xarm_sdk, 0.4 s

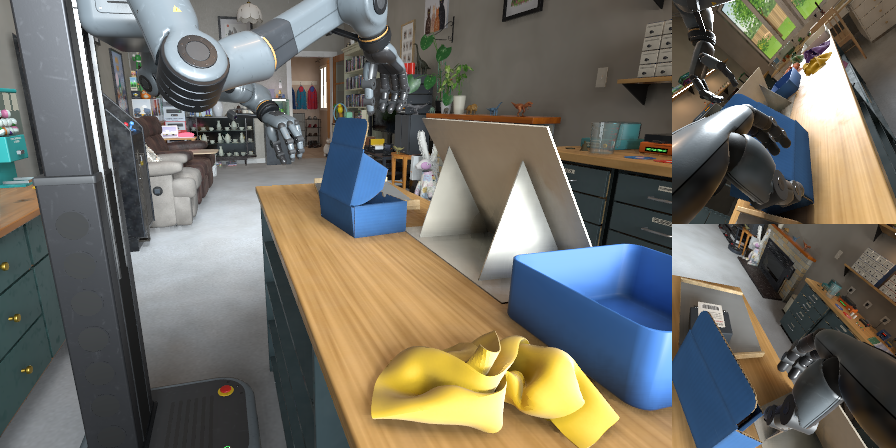R 531 -137 1091, -1 11 -99, 79 61 6, 46, tips 17 15 123, 26 79 124, 6 78 125, -15 79 121. L 359 68 965, 23 -23 -95, -36 88 -30, 47, tips 17 -15 124, 26 -78 125, 6 -79 124, -13 -40 66. Base. Camera 194 -1040 1096, 25 93 -27, 97 -26 -1
right.set_servo_cartesian([531.4, -136.8, 1090.7, 176.4, -5.4, 128.3])
right.set_gripper_position(411)
right.move_thumb(17.0, 15.5, 123.5)
right.move_index(26.4, 78.5, 124.4)
right.move_middle(5.6, 78.3, 124.5)
right.move_ring(-15.4, 78.8, 121.0)
left.set_servo_cartesian([359.1, 68.1, 965.0, -162.4, 6.9, -155.4])
left.set_gripper_position(414)
left.move_thumb(16.6, -15.2, 123.9)
left.move_index(26.4, -78.1, 124.7)
left.move_middle(5.6, -78.8, 124.2)
left.move_ring(-13.1, -39.9, 66.3)
base.move(0.0, 0.0, 0.0)

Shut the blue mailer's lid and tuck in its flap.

right.set_servo_cartesian([538.1, -162.1, 1072.1, 175.3, -8.5, 144.0])
right.set_gripper_position(413)
right.move_thumb(17.1, 15.1, 123.5)
right.move_index(26.4, 78.8, 124.7)
right.move_middle(5.6, 78.4, 124.3)
right.move_ring(-15.7, 78.2, 121.0)
left.set_servo_cartesian([422.2, 106.6, 1011.0, -166.6, -2.7, -146.2])
left.set_gripper_position(411)
left.move_thumb(16.7, -15.1, 123.9)
left.move_index(26.8, -78.1, 124.7)
left.move_middle(5.6, -78.9, 124.2)
left.move_ring(-13.4, -39.8, 65.8)
base.move(-0.1, 0.0, 0.0)
